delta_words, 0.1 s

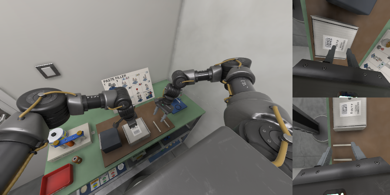R 83 565 377, -33 91 -26, -63 -1 78, 60. L -96 590 338, 3 99 17, -48 -13 87, 35. Base. Camera 710, 0 71 70, 100 0 0

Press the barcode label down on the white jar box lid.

R left 1 tipaway 0 L left 17 up 31 near 35 tipaway 7 tipright 1 open 22 B500500500
